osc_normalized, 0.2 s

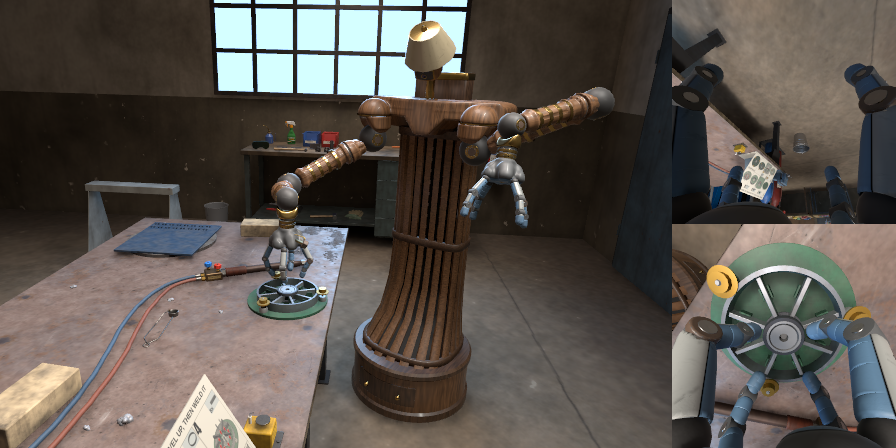R 751 -184 864, 0 0 -100, 50 -87 0, 87, tips 0 -53 179, 54 -1 178, 0 54 179, -53 0 178. L 550 481 1162, 32 4 -95, -75 61 -23, 195, tips 0 110 179, 110 0 179, 0 -110 179, -110 0 179. Base. Camera 1954 859 1571, -78 -54 -31, -58 82 3

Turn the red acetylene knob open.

[0.000, 0.000, 0.000, 0.000, 0.000, 0.000, 0.07, 0.000, -0.031, 0.010, 0.046, 0.006, 0.016, 0.000, 0.025, 0.010, -0.049, 0.000, 0.013, 0.000, 0.000, 0.000, 0.000, 0.000, 0.000, -1.00, 0.000, 0.000, 0.000, 0.000, 0.000, 0.000, 0.000, 0.000, 0.000, 0.000, 0.000, 0.000, 0.000, 0.000, 0.000]
